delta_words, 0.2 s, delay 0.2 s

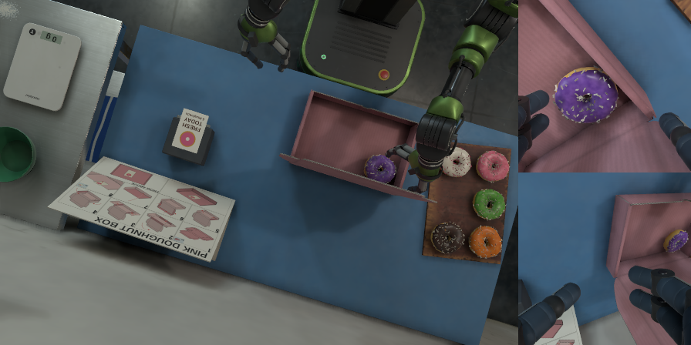R 30 1145 317, 28 83 -48, 93 -37 -10, 43, tips 0 -30 145, 12 29 147, -12 29 146. L 404 1275 48, -19 98 -9, 45 0 -89, 99, tips 0 58 146, 12 -57 147, -12 -58 147. Base. Camera 1377, 0 100 3, 100 0 0

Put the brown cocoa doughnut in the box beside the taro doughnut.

R right 1 tipaway 0 open 1t500500500i500500500m500500500 L right 114 up 4 near 33 ccw 1 open 7t500503500i500496500m500497500 B500500500
